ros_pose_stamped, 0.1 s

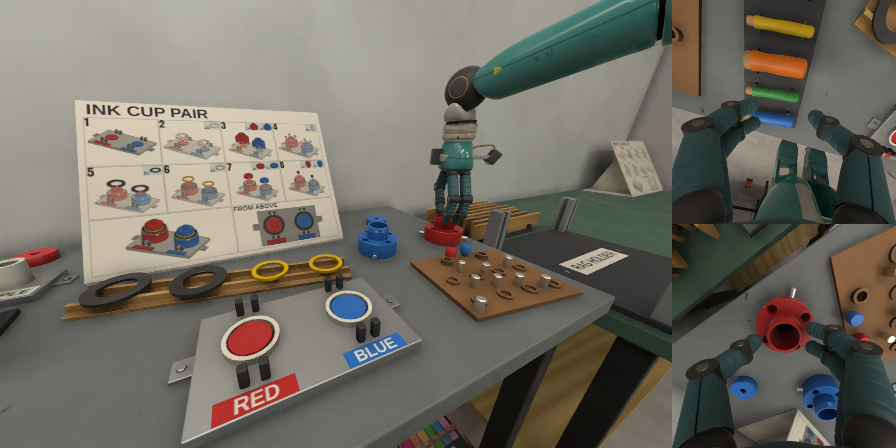R 530 -445 65, 1 -1 -100, -89 46 -1, 49, tips 0 -34 145, 12 32 146, -12 32 146. L 396 248 115, -1 2 -100, 29 -96 -2, 53, tips 0 36 146, 12 -35 146, -12 -35 146. Base. Head -23 20. Camera 193 -37 209, 86 -37 -34, -40 -92 0
right_pose: {position: {x: 0.5303, y: -0.4452, z: 0.0651}, orientation: {x: -0.517, y: 0.856, z: -0.008, w: 0.000}}
right_gripper: {position: 0.0485}
right_thumb: {thumb_x: 0.0000, thumb_y: -0.0336, thumb_z: 0.1453}
right_index: {index_x: 0.0115, index_y: 0.0321, index_z: 0.1465}
right_middle: {middle_x: -0.0115, middle_y: 0.0321, middle_z: 0.1465}
left_pose: {position: {x: 0.3960, y: 0.2484, z: 0.1148}, orientation: {x: -0.989, y: -0.148, z: 0.002, w: 0.011}}
left_gripper: {position: 0.0535}
left_thumb: {thumb_x: 0.0000, thumb_y: 0.0358, thumb_z: 0.1456}
left_index: {index_x: 0.0115, index_y: -0.0351, index_z: 0.1462}
left_middle: {middle_x: -0.0115, middle_y: -0.0345, middle_z: 0.1464}
base: {forward: 0.0000, left: 0.0000, turn_left: 0.000}
head: {pan: -0.408, tilt: 0.350}

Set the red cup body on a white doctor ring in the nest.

right_pose: {position: {x: 0.5299, y: -0.4461, z: 0.0502}, orientation: {x: -0.517, y: 0.856, z: -0.009, w: 0.001}}
right_gripper: {position: 0.0488}
right_thumb: {thumb_x: 0.0000, thumb_y: -0.0339, thumb_z: 0.1454}
right_index: {index_x: 0.0115, index_y: 0.0328, index_z: 0.1465}
right_middle: {middle_x: -0.0115, middle_y: 0.0328, middle_z: 0.1465}
left_pose: {position: {x: 0.3960, y: 0.2483, z: 0.1148}, orientation: {x: -0.989, y: -0.148, z: 0.002, w: 0.011}}
left_gripper: {position: 0.0533}
left_thumb: {thumb_x: 0.0000, thumb_y: 0.0364, thumb_z: 0.1455}
left_index: {index_x: 0.0115, index_y: -0.0357, index_z: 0.1462}
left_middle: {middle_x: -0.0115, middle_y: -0.0347, middle_z: 0.1464}
base: {forward: 0.0000, left: 0.0002, turn_left: 0.000}
head: {pan: -0.406, tilt: 0.350}
